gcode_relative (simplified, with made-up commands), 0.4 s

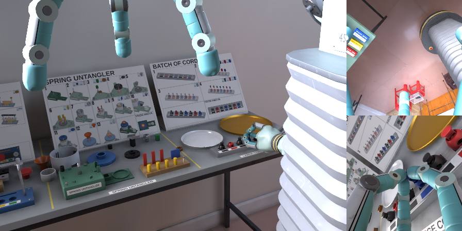R 117 -502 53, 27 -95 -16, -4 15 -99, 5, tips 0 -5 146, 12 7 146, -12 6 146. L 538 262 496, 0 0 -100, 0 -100 0, 142, tips 0 82 147, 71 -41 147, -71 -41 147. Base. Camera 536 581 553, -12 -93 -34, -99 15 -5

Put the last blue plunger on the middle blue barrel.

T1 G91 G1 X0.4 Y0.2 Z-2.7 A0.0 B0.0 C0.0 S0.0
